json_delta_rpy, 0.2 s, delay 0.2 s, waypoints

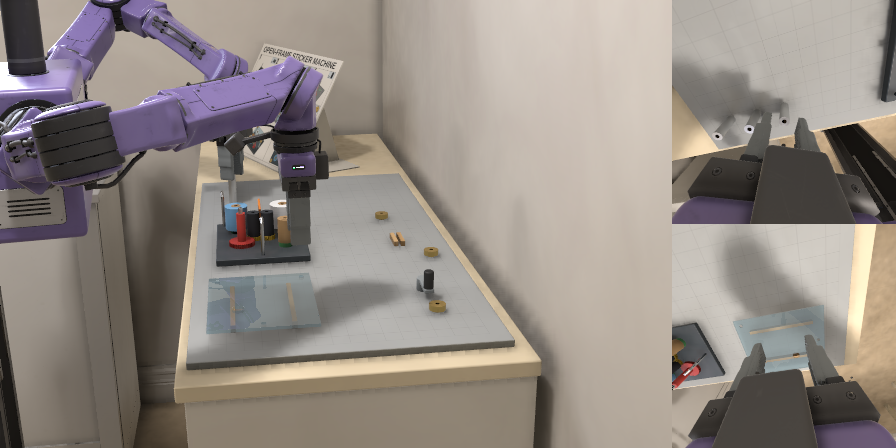R 443 -342 144, 0 0 -100, -10 -99 0, 58. L 404 236 84, 0 0 -100, -52 -85 0, 35. Base. Camera 230 -1585 574, 20 93 -32, 98 -22 -2

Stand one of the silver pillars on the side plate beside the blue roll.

{"right": {"position": {"x": 0.4, "y": -0.1, "z": -0.3}}, "left": {"position": {"x": 0.0, "y": 0.0, "z": -30.0}, "rotation": {"roll": -0.1, "pitch": -0.2, "yaw": 0.0}, "grip": 0.38}}
